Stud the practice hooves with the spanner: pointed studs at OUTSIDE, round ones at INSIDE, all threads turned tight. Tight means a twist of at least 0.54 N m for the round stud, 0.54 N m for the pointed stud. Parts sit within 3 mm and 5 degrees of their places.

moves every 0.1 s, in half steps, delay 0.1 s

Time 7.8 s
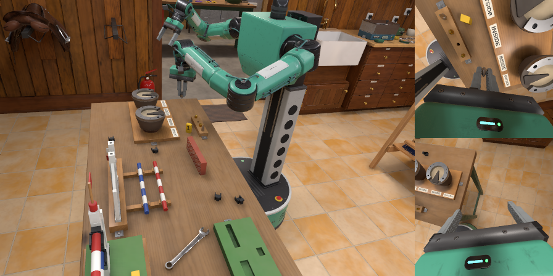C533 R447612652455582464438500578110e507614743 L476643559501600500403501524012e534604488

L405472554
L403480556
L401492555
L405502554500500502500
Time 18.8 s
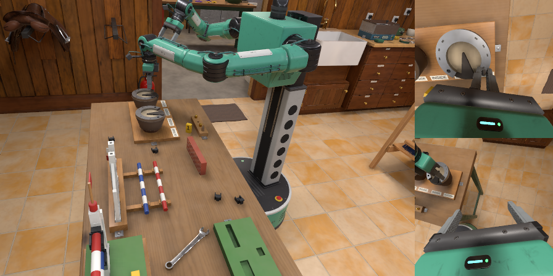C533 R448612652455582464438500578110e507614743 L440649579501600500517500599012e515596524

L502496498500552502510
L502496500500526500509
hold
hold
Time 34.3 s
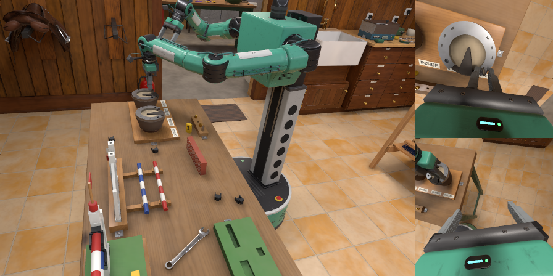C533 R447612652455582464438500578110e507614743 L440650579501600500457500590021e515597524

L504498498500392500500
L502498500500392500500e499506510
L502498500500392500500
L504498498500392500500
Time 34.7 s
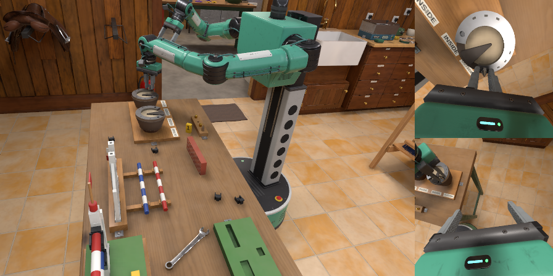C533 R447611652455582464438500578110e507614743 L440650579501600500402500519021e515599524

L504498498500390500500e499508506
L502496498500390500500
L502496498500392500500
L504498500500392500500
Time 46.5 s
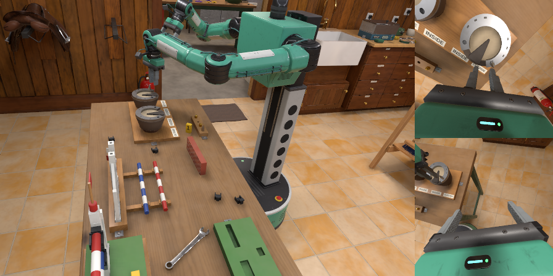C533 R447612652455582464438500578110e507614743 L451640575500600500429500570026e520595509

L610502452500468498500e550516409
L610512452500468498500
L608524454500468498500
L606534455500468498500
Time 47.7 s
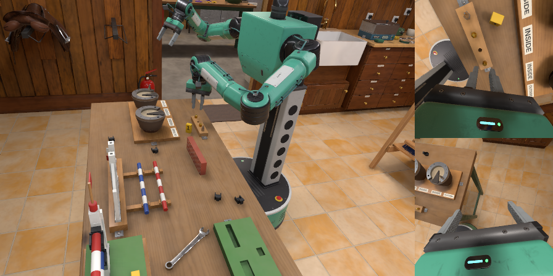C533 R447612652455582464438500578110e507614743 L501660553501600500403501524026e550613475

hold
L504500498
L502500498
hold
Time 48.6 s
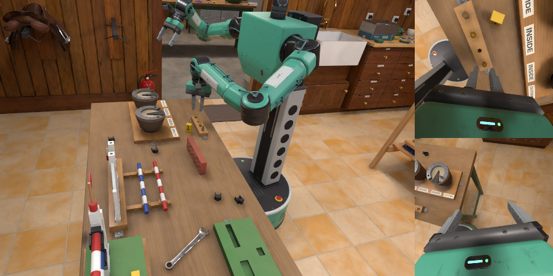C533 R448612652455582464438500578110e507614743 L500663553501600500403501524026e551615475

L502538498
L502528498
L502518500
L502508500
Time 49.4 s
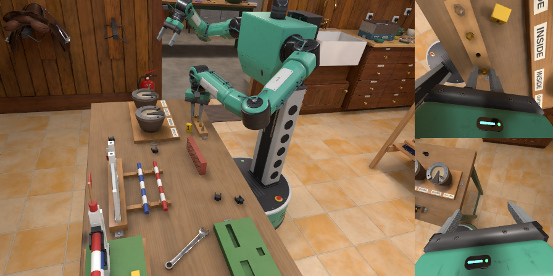C533 R447612652455582464438500578110e507614743 L500671552501600500403501524026e552618475

L502498500500500500500
hold
hold
hold
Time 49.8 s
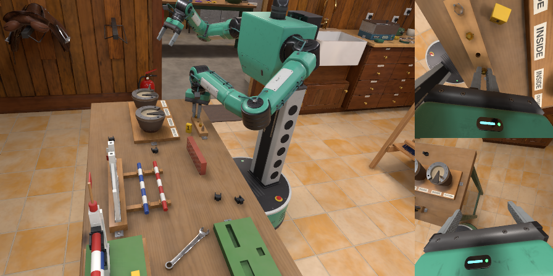C533 R447612652455582464438500578110e507614743 L500671553500600500403500524012e552618475

L504480498
L502458498
L492436501
L475424503e471456507
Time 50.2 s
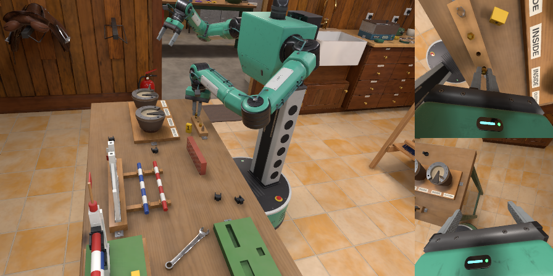C533 R448611652455582464438500578110e507614743 L500665552500600500403500524012e551614475

L451424505
L427428506
L413440508
L407450508
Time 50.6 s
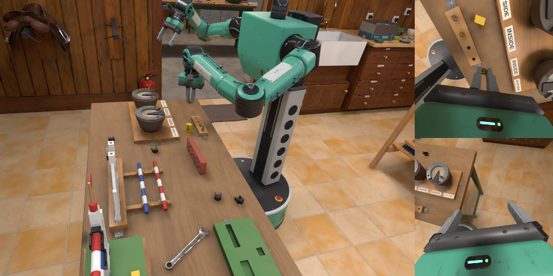C533 R447612652455582464438500578110e507614743 L486649554501600500403501524012e540605481

L402460509
L398468509
L394482508
L398496509
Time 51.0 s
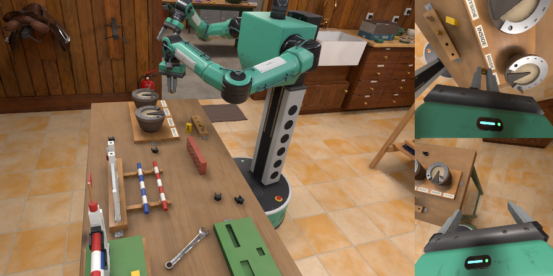C533 R447612652455582464438500578110e507614743 L464641556501600500403501524012e529599494

L419512505
L445522504500500502500
L472522501
L490518499
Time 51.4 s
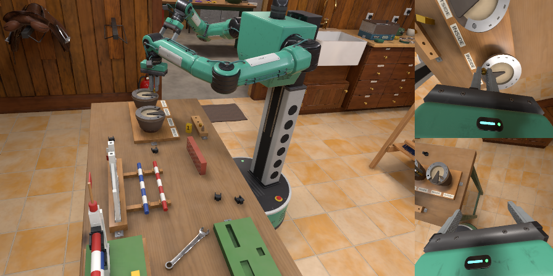C533 R447612652455582464438500578110e507614743 L447644558501600500403501524012e523598504

L500510498
L502504498
hold
hold
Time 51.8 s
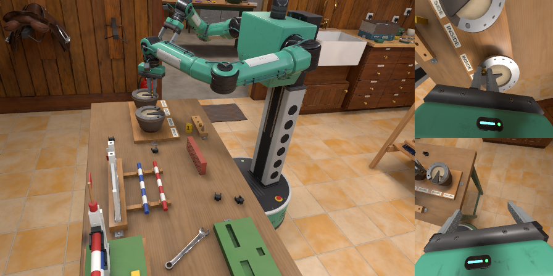C533 R448611652455582464438500578110e507614743 L446646557500600500403500524012e523599504

L504498500
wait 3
L504500498
L504504500
L504506500
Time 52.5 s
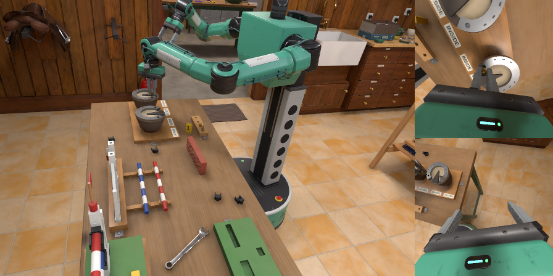C533 R447612652455582464438500578110e507614743 L446646558500600500403500524012e523599504

L504506500
L502508498
L502508498
L502508500
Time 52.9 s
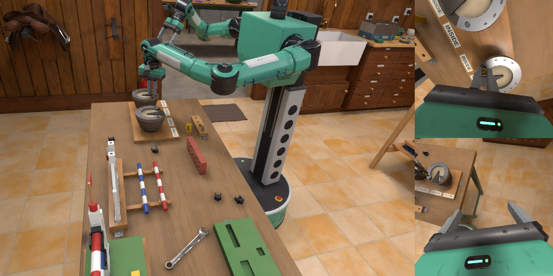C533 R447612652455582464438500578110e507614743 L446648558500600500403500524012e523601504

L504508500
L504498498
hold
hold
hold
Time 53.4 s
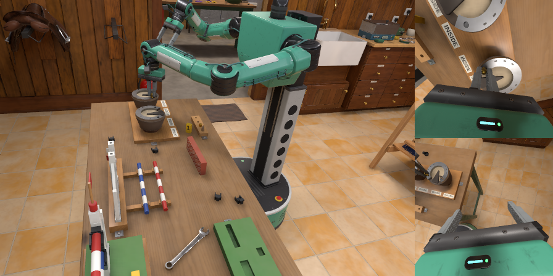C533 R447612652455582464438500578110e507614743 L446649558500600500403500524012e523601504

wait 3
L504500498500506500500
L504500498500546500500
L506500499498588500500
L506500499498606500500
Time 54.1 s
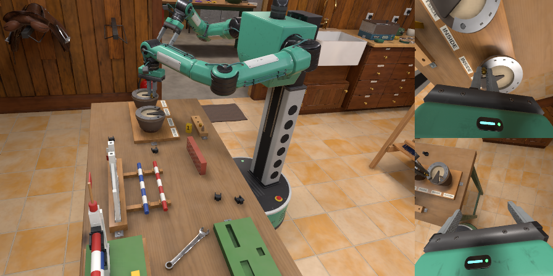C533 R447612652455582464438500578110e507614743 L446649558500600500411500547012e523600504

L506500499500610500500
L506500499500610498500e498488502
L506500499498608498500
L506498499498608500500
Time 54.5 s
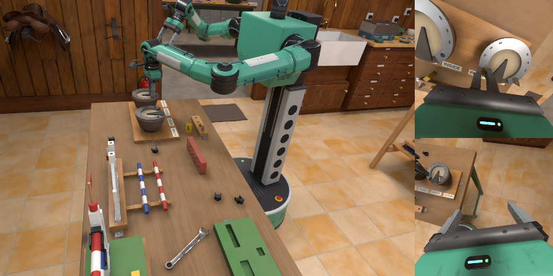C533 R447612652455582464438500578110e507614743 L446649558500600500475500597012e523598504

L506496499500604500500
L506494499500576498500
L506494499500544498500
L506494499500520500500
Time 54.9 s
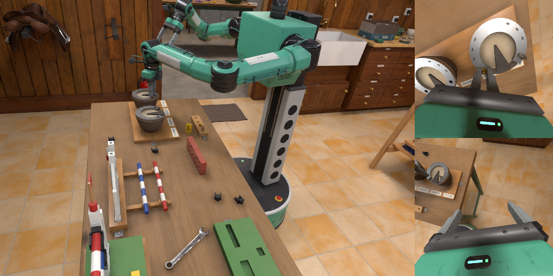C533 R447612652455582464438500578110e507614743 L446649558500600500538500592012e523597504

hold
hold
L504498498500500500500
hold
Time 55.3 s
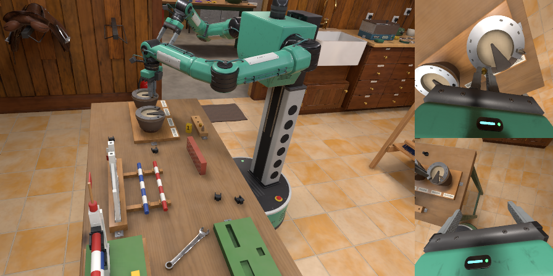C533 R447612652455582464438500578110e507614743 L446649558500600500543500590012e523597503

hold
hold
L502498498
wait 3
L502498498500500500510
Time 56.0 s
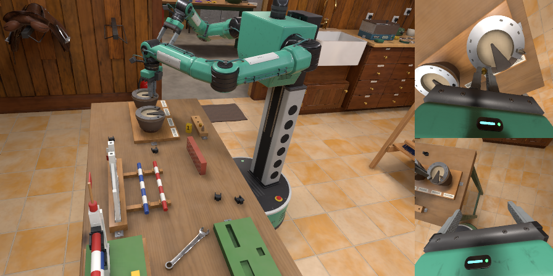C533 R448612652455582464438500578110e507614743 L446649558500600500543500590012e523597504

L504496498500500500509
hold
L504496500
L504496500
L504496500500498500500
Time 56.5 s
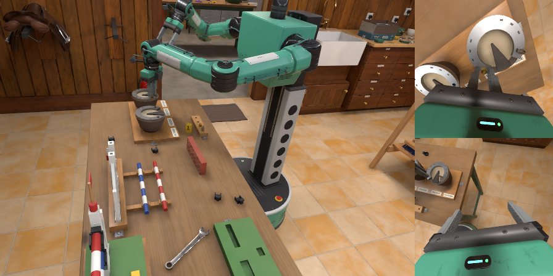C533 R447612652455582464438500578110e507614743 L446649558500600500543500590021e523597504

L504498498500494500500
L502498498500466500500
L502498498500424500500
L504498500500398500500
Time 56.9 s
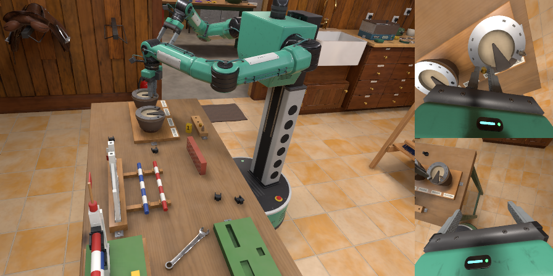C533 R447612652455582464438500578110e507614743 L446649558500600500524500597021e523598504

L504498500500392500500e497508508
L502498498500392500500
L502498498500392500500
L504498500500392500500
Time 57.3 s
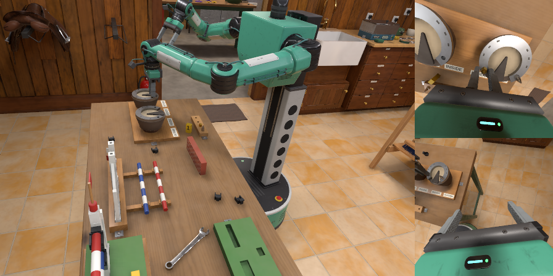C533 R447612652455582464438500578110e507614743 L446649558501600500445501584021e523600505

L504498500500392502500e497506506
L504498500500392502500
L502498498500390500500
L502500498502390500500
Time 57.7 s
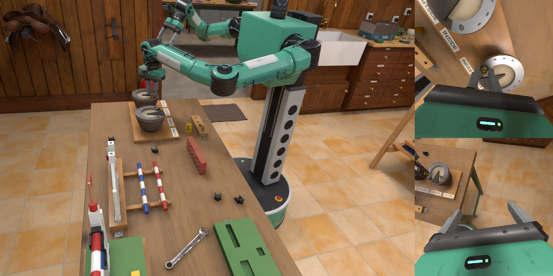C533 R448612652455582464438500578110e507614743 L447649558500600500401500515021e523603505

L502498500502392500500
L504498498500392500500e499508506
L504498498500392500500
L502498498500392500500
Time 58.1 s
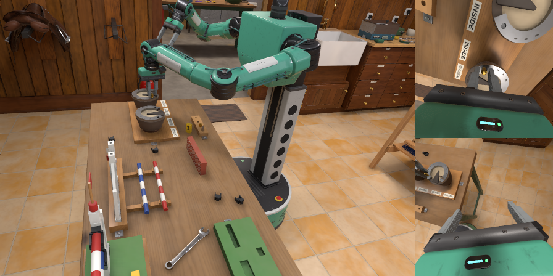C533 R447612652455582464438500578110e507614743 L447649558500600500423500437021e523606506

L502498500500392500500
L504498500500392500500
L504498498500392500500e499514510
L502498498500390500500
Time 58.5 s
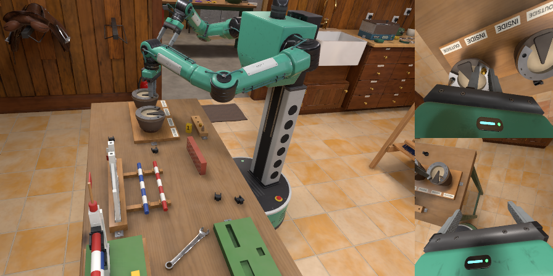C533 R447612652455582464438500578110e507614743 L446649558501600500495500400021e524610508

L502498498500390502500
L504500500500392502500
L504498500500392500500e500516514
L502498498500392500500e498496504
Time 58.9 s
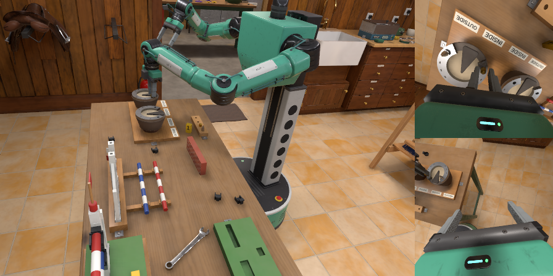C533 R447612652455582464438500578110e507614743 L447649558500600500571500429021e524614510

L502498498500392500500e500496500
L502498498500408502500
L502498500500434502500e499504506
L504498500500460500500
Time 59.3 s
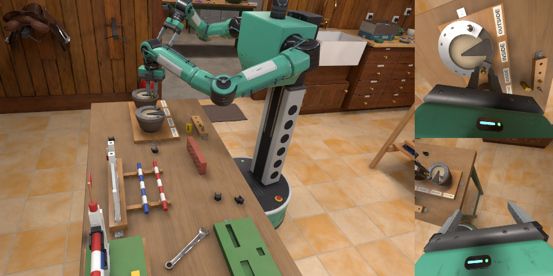C533 R448612652455582464438500578110e507614743 L446649558500600500599500490021e524615511

Le498494500
hold
L502498498500500500479
L502498498
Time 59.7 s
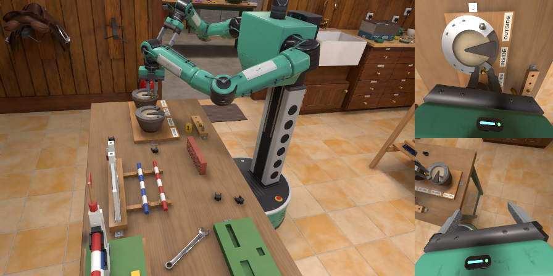C533 R447612652455582464438500578110e507614743 L446649558501600500600500507021e524614510

hold
hold
hold
hold
L504498498500546500500
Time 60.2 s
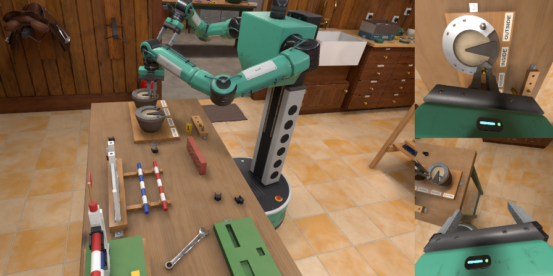C533 R447612652455582464438500578110e507614743 L446649558500600500600500508012e524614510

L504498498500594500500
L504498498500608500500
L506498499500610500500e497478492
L506498499500610500500
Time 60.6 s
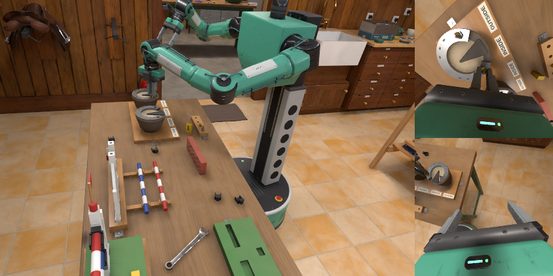C533 R447612652455582464438500578110e507614743 L446649558500600500577500437012e524610508

L506496499500610500500
L506496499498610498500
L506496499498612498500e496478498
L506496499498610500500
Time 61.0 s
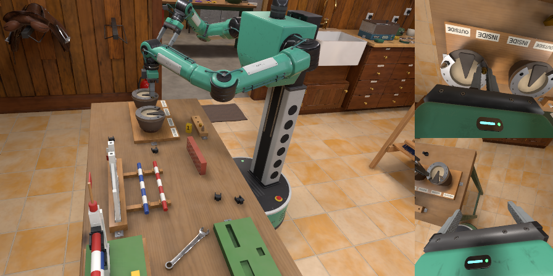C533 R447612652455582464438500578110e507614743 L446649558500600500505500400012e523607506

L506496499498610500500
L506496499498610498500
L506496499498610498500e496478500
L506496499498610500500
